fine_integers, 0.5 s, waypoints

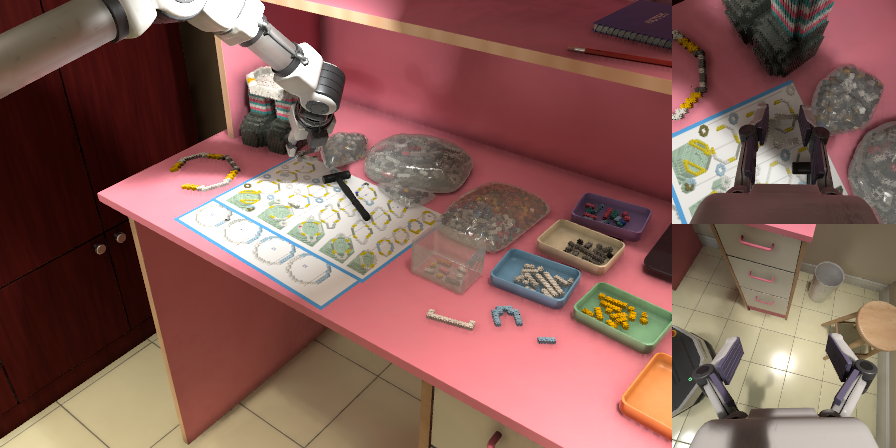R 624 -326 128, 43 62 -66, 87 -49 11, 96. L 515 744 51, -16 60 -78, 97 25 0, 37. Camera 495 -443 673, 5 82 -56, 100 -9 -4
62427,-32568,12837,-22057,-13653,-10857,9600,51539,74382,5103,-15649,-20223,-5439,3665

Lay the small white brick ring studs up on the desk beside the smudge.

62416,-32662,12800,-22046,-13645,-10876,9600,57577,57059,7675,-21222,-15781,-7435,3088
